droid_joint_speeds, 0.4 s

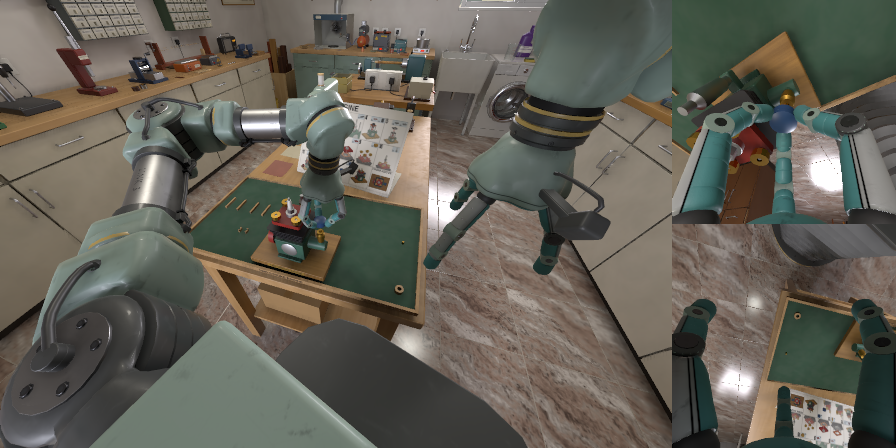R joints 112 14 -77 103 -110 127 139, 383 -4 292, 0 0 -100, 0 100 0, 142, tips 0 -82 147, 71 41 147, -71 41 147. L joints 103 57 -92 121 -125 124 -54, 407 297 157, -1 11 -99, 26 -96 -11, 25, tips 0 20 146, 18 -10 146, -17 -10 146. Torso joints 275. Base. Head 33 44. Camera 94 46 534, 60 39 -70, 55 -84 0

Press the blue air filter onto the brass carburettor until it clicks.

[0.01, 0.00, 0.00, -0.01, 0.00, 0.00, -0.01, 0.00, 0.000, 0.000, 0.000, 0.000, 0.000, 0.000, 0.000, 0.000, 0.000, -0.08, 0.00, -0.02, 0.03, -0.05, -0.07, 0.07, 0.93, 0.000, 0.000, 0.000, 0.000, 0.000, 0.000, 0.000, 0.000, 0.000, -0.003, 0.000, 0.000, 0.000, 0.00, 0.00]
